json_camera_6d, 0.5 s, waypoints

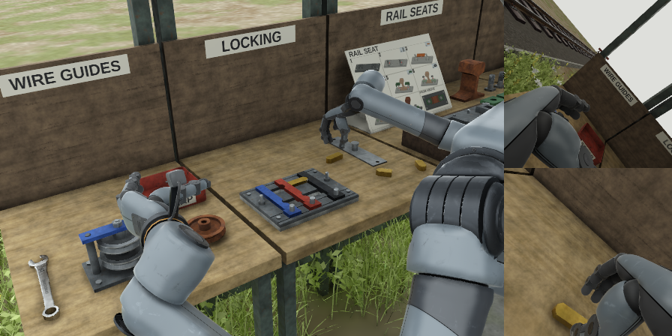R 255 -82 1475, 5 89 45, -61 -33 72, 40, tips 17 19 123, 26 75 124, 6 75 125, -13 40 67. L -133 27 762, 29 -34 89, 95 -1 -31, 96, tips 17 13 122, 29 -106 123, 6 -107 125, -18 -107 121. Base. Camera 663, -6 -89 -44
{"right": {"position": [0.255, -0.082, 1.475], "rotation": [-0.790, 0.307, -0.530, -0.611, -0.328, 0.720], "gripper": 0.040, "thumb": [0.017, 0.019, 0.123], "index": [0.026, 0.075, 0.124], "middle": [0.006, 0.075, 0.125], "ring": [-0.013, 0.040, 0.067]}, "left": {"position": [-0.133, 0.027, 0.762], "rotation": [-0.116, -0.939, -0.324, 0.950, -0.010, -0.314], "gripper": 0.096, "thumb": [0.017, 0.013, 0.122], "index": [0.029, -0.106, 0.123], "middle": [0.006, -0.107, 0.125], "ring": [-0.018, -0.107, 0.121]}, "base": [0.000, 0.000, 0.000]}

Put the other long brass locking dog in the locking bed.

{"right": {"position": [0.257, -0.063, 1.486], "rotation": [-0.789, 0.308, -0.532, -0.613, -0.330, 0.718], "gripper": 0.040, "thumb": [0.017, 0.019, 0.123], "index": [0.026, 0.075, 0.124], "middle": [0.006, 0.075, 0.125], "ring": [-0.013, 0.040, 0.066]}, "left": {"position": [-0.133, 0.027, 0.761], "rotation": [-0.117, -0.939, -0.324, 0.949, -0.010, -0.314], "gripper": 0.096, "thumb": [0.017, 0.013, 0.122], "index": [0.029, -0.106, 0.124], "middle": [0.006, -0.107, 0.125], "ring": [-0.018, -0.107, 0.121]}, "base": [0.000, 0.000, 0.001]}
